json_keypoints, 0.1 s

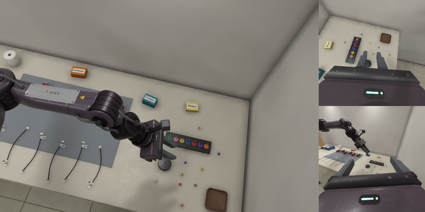R 484 -158 294, 39 92 -7, 91 -38 12, 110. L 580 150 187, 55 -41 -73, -59 -81 1, 28. Camera 324 -57 1033, 32 37 -87, 84 -54 8
{"right": {"points": [437.0, -267.7, 302.7, 424.9, -132.8, 286.1, 543.8, -182.7, 302.1]}, "left": {"points": [514.4, 199.5, 274.1, 566.2, 130.7, 187.1, 594.6, 169.4, 186.7]}}

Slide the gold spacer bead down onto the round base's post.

{"right": {"points": [436.7, -267.6, 302.7, 424.5, -132.7, 286.2, 543.5, -182.6, 302.3]}, "left": {"points": [532.4, 171.2, 231.5, 583.2, 106.8, 140.6, 610.2, 146.6, 140.3]}}
